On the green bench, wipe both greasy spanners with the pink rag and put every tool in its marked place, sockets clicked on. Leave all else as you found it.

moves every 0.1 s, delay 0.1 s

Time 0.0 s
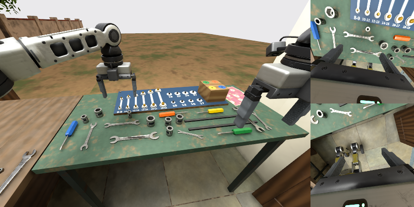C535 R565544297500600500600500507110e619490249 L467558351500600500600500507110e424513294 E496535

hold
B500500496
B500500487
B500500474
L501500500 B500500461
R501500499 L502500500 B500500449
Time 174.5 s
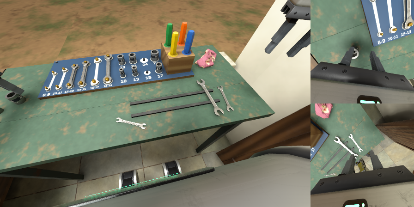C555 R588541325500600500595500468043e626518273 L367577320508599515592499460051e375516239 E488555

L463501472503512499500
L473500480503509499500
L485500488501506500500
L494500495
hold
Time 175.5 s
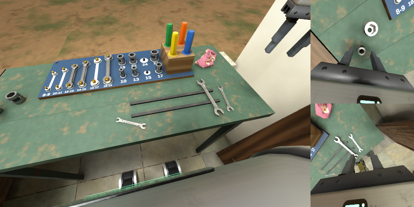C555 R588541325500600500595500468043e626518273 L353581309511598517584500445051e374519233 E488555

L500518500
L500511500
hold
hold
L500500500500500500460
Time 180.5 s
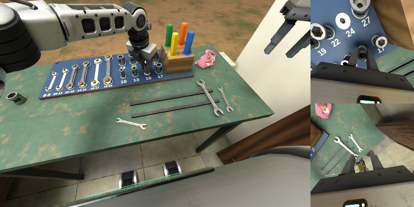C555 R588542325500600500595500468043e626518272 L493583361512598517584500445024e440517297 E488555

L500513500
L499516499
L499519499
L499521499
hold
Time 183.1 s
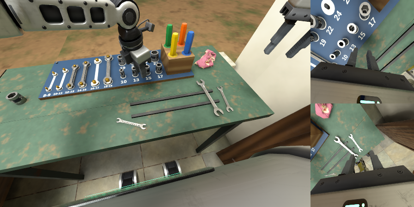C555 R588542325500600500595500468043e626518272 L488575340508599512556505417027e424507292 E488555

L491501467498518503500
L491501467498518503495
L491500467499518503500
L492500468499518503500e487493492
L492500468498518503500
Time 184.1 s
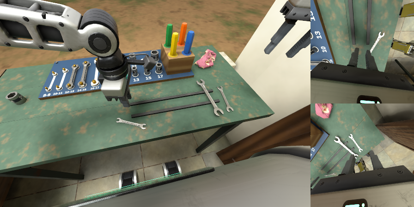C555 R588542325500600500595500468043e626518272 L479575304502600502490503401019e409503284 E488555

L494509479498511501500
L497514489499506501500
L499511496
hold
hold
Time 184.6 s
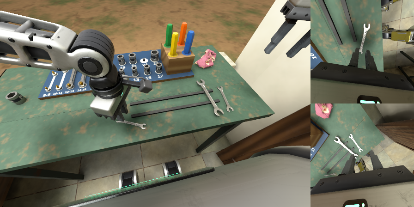C555 R588542325500600500595500468043e626518272 L476580296500600501476500403019e408504284 E488555

hold
L500510501
L500520501
L499527501499501500500
L499528500
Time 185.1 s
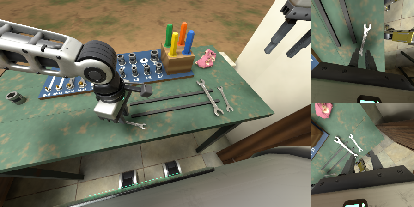C555 R588542325500600500595500468043e626518272 L476587297500600500475500403019e409508285 E488555

L499521500
L500510501
L500503501
L500502500
hold
L500502500500500500481
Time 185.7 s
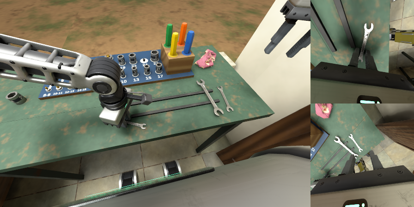C555 R588542325500600500595500468043e626518273 L476592297500600500475500403019e409512286 E488555

hold
hold
hold
L499497501500499500500
L497488502500498500500
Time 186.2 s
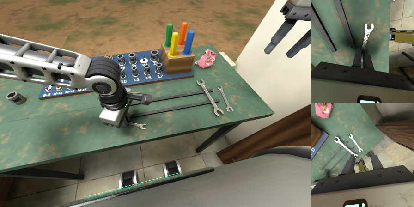C555 R588542325500600500595500468043e626518272 L476592297500600500475500403008e409512286 E488555

L490483505500493500500e492487492
L480486510500487500500
L473492514500482500500
L470495515500481500500
L470495515500481500500
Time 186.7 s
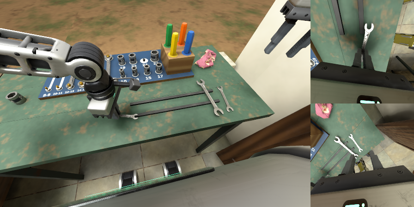C555 R588542325500600500595500468043e626518272 L465586302500600500499500400008e401508279 E488555

L470495514500480500500
L470496514500480501500
L471496515500481501500
L471495515500481500500
L470495514500481500500e489497486
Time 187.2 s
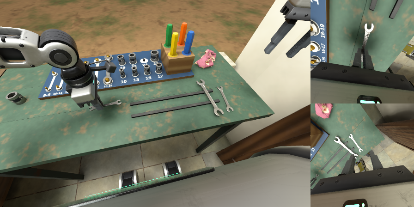C555 R588542325500600500595500468043e626518272 L449584310500600500535500406008e392509271 E488555

L471495514500481500500
L471495515501481500500
L471496515500480500500
L471496515500480501500
L471496515500481501500
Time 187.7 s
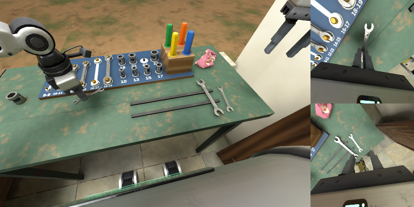C555 R588541325500600500595500468043e626518272 L434581318500600500567500425008e388508265 E488555

L470495514500481500500
L470495514500481500500e497498495
L471495515501481500500e498497496
L471495515501481501500
L470496514500480500500
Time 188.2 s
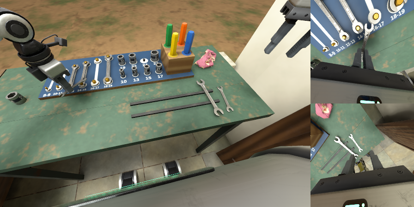C555 R588542325500600500595500468043e626518272 L417578326500600500589500454008e386508263 E488555

L471496514500480500500
L471495515500481500500
L471495515500481500500
L471496515500481500500
L471496515500481501500
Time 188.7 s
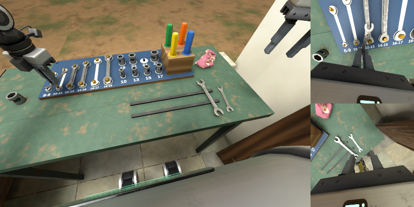C555 R588542325500600500595500468043e626518272 L402576334501600500599499489008e387509264 E488555

L471495515500481501500
L472499513501482500500e506500510
L475507512501484500500
L482513509500488501500
L492518504
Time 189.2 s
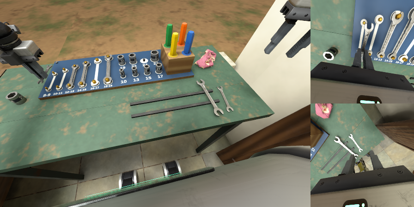C555 R588542325500600500595500468043e626518272 L388578340500600500598500519008e390512269 E488555

L498515501
L500507500501500500500
hold
L500500500
hold
L500502500
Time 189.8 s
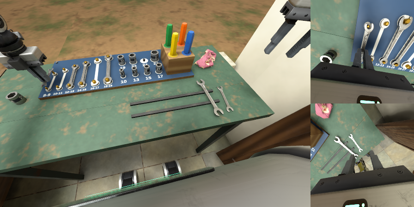C555 R588542325500600500595500468043e626518272 L388582341500600500598500520008e390514270 E488555

L500504500
L500507501
L500508501
L500508500
L500509500
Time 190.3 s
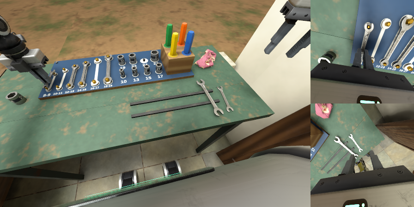C555 R588542325500600500595500468043e626518272 L387585341500600501598500520008e390515270 E488555

L500509500
hold
hold
L500501500500500500518
hold
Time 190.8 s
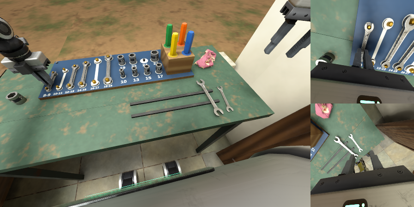C555 R588542325500600500595500468043e626518272 L387587341500600500598500520008e391516271 E488555

hold
hold
L500496500
L500489500
L495482496500500500508
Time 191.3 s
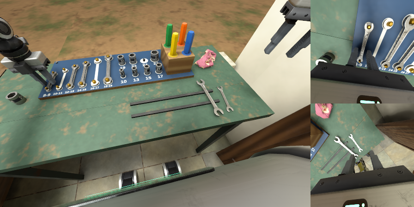C555 R588542325500600500595500468043e626518272 L388585341500600500598500520026e390515270 E488555

L486478488
L476483479500500500516
L468492473e483495472
L465498470500500500512e484496473
L465500469
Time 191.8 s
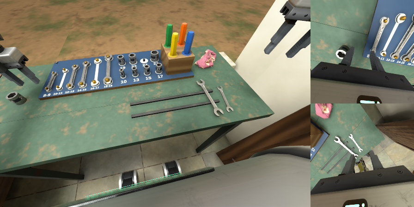C555 R588542325500600500595500468043e626518272 L374578330500600500598500520059e383512259 E488555

L470500474500500500505
L479500481
L488500489
hold
hold
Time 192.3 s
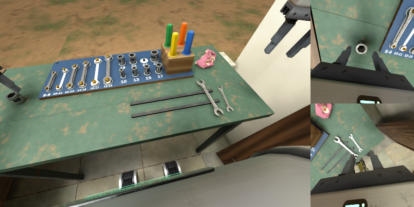C555 R588542325500600500595500468043e626518272 L365578321500600500598500520064e379513251 E488555

hold
L499507500
L499514500
L499520500
L499523500
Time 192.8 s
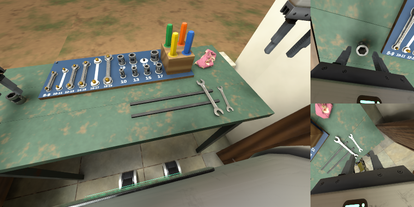C555 R588542325500600500595500468043e626518272 L364583321500600500598500520064e379515252 E488555

L499519500
L499511500
L500504500
hold
hold
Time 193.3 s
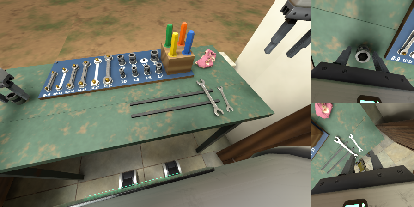C555 R588542325500600500595500468043e626518272 L364589321500600500598500520064e379517252 E488555

L500500500500500500460
L500500500500500500460
L500500500500500500460
L500500500500500500490
L500498501500500500490
L501491501500500500490
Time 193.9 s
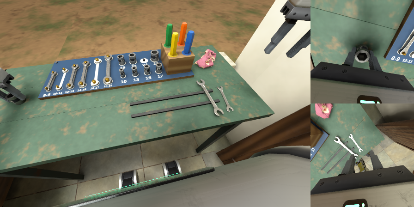C555 R588542325500600500595500468043e626518272 L364589321500600500598500520037e379517252 E488555

L505482503
L518477511500502500500e504488506
L532476519500503500500e508485515
L540477524500504500500
L542479524500504500500
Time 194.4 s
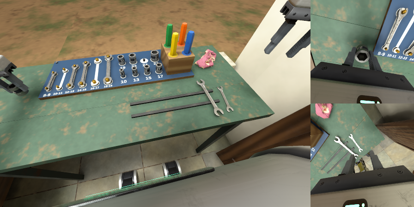C555 R588542325500600500595500468043e626518272 L376578328500600500599500516037e382511257 E488555

L541480524500504500500
L539481523500503500500
L531484518500502500500
L521489512500502499500
L510494506
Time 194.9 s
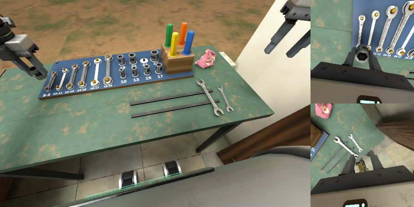C555 R588542325500600500595500468043e626518272 L393569338500600500599500511037e389508266 E488555

L503498502
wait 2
B501500496
B504500485
B508500470
R501500500 L502500501 B512499455
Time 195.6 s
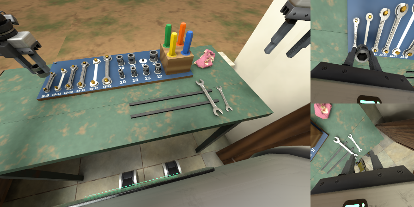C555 R588541325500600500595500468043e627518271 L394569339501600500599499511037e390508269 E488555

B515499443
L501499501500500501500 B517499434
R501501500 L501499501e502496501 B519499429
B519499429
B518499433
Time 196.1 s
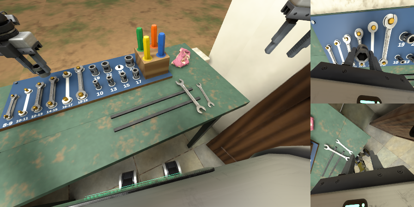C555 R588542324500600500595500468043e628518270 L395569339500600500599500511037e391507272 E488555

R500499499 B515499440
B513499450
L499499499 B509500464
R499500500 B505500480
L498499498 B500500490
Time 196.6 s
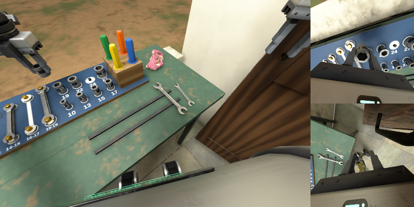C555 R588542324500600500595500468043e626518272 L395569339500600500599500511037e390507268 E488555

R499500500 B493500484
B484500467
R502500499 L502498500 B477501450
B474501441
L501499500 B474502442
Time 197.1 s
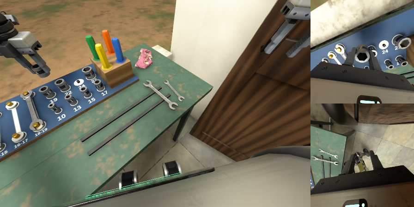C555 R588542324500600500595500468043e628518268 L395569339500600500599500511037e391507269 E488555

B478501451
B485501467
B494500485
R498500502 L498500500
hold
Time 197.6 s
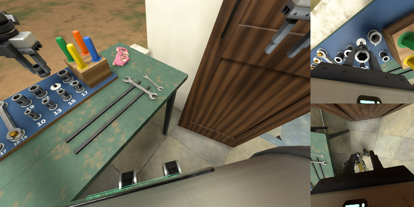C555 R588541325500600500595500468043e626518273 L395569339500600500599500511037e389507267 E488555

R500500500
hold
hold
hold
L500510499
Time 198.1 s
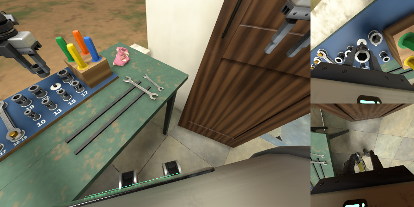C555 R588541325500600500595500468043e626518272 L394569339500600500599500511037e390507267 E488555

L500521498
L500527498
L500524499
L500514499
hold
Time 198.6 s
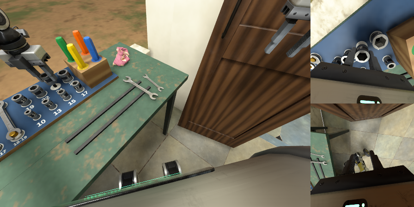C555 R588541325500600500595500468043e626518272 L394580338500600500599500511037e389512267 E488555

hold
L500499500
hold
L499502500
L499506499
L500508499
L500508500
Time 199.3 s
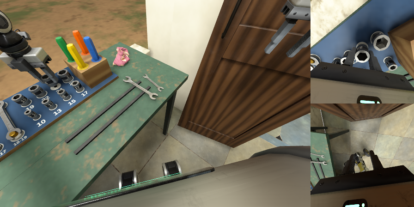C555 R588541325500600500595500468043e626518272 L394582338500600500599500511037e388513267 E488555

L500509500
L500513500
L500515500
L500518500499500499500
L500519500
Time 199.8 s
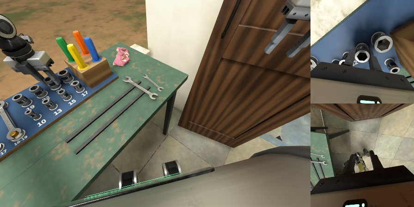C555 R588542325500600500595501468043e626518273 L394584339500600501599500511037e388515269 E488555

hold
L500507500e501499501
L500497500e501494501
L500495500
hold
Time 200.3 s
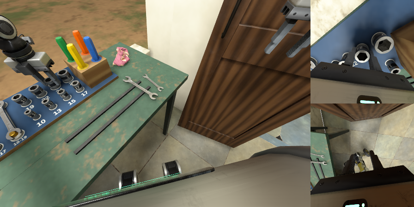C555 R588541325500600500595500468043e626518272 L394585338500600500599500511037e389513268 E488555

hold
hold
L500496500500500500517
hold
hold
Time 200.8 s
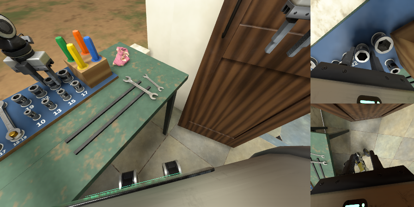C555 R588541325500600500595500468043e626518273 L394584338500600500599500511054e389513268 E488555

L500501499
L500500499
L500491499
L500481500
L501469500
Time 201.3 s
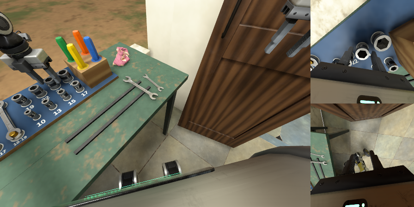C555 R588541325500600500595500468043e626518272 L394580338500600500599500511054e389511267 E488555

L503461499500499500500
L514460496500497500500
L526466492499494500497e502480495
L539479489499491500500
L548491487500489500500
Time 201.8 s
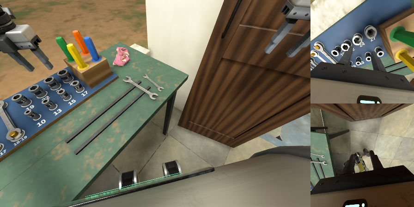C555 R588542325500600500595500468043e626518272 L404562335500600500598500519051e389503265 E488555

L551499486500489500500
L552500487500488500495e508490505
L553500490500488500500e512489510
L554500492500488499496e516489514
L554500494500487499500
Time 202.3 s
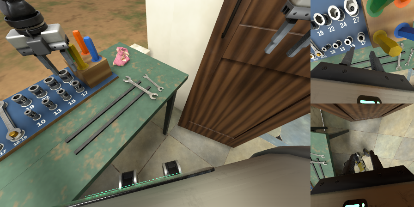C555 R588541325500600500595500468043e626518272 L433561329500600500592500540042e394497269 E488555

L554501496499487500500
L554500500500487500500
L554500503500487499500
L553500506500486499500e536493523
L553500509500486499497e540494523
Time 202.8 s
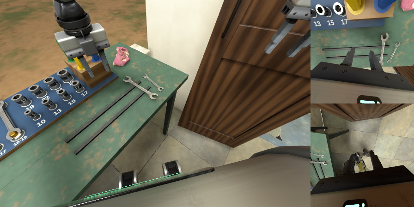C555 R588541325500600500595500468043e626518273 L462561329500600500579500561042e410494281 E488555

L553500511500487500500e543497522
L551502512500487500500e543501520
L544511512501489500500e539507517
L534521510501491500500e531512514
L520530506e519516511
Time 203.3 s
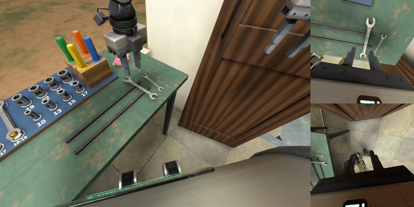C555 R588542325500600500595500468043e626518272 L486566335499600500564501577039e432496291 E488555

L509533503500498499500e509516508
L502530501
L500523501
L500512500
L500504500
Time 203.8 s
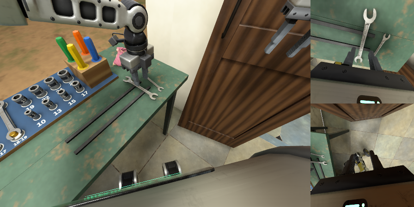C555 R588542325500600500595500468043e626518272 L489579336500600499562500578039e434503294 E488555

hold
hold
L495507503
L491516506
L492525505
L496527503501501500500
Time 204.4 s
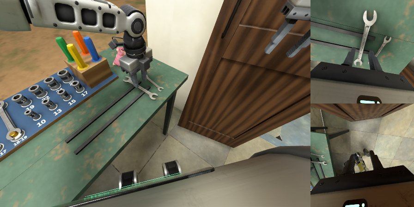C555 R588542325500600500595500468043e626518272 L486584337500600499562500578039e433507295 E488555

L498520501
L499510501
L500503501
hold
hold
